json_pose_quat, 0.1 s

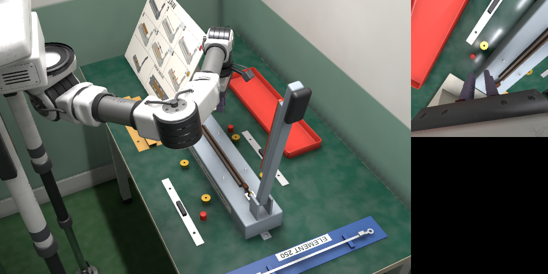R 677 59 116, 0 1 -100, -50 -87 -1, 21. Base. Camera 359 -1028 1055, 17 71 -69, 96 -27 -3
{"arm": {"position": [0.677, 0.059, 0.116], "rotation": [0.004, -0.967, 0.256, -0.001], "gripper": 0.021}, "base": [0.000, 0.000, 0.000]}

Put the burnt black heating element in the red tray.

{"arm": {"position": [0.631, 0.055, 0.117], "rotation": [0.004, -0.998, 0.058, 0.000]}}
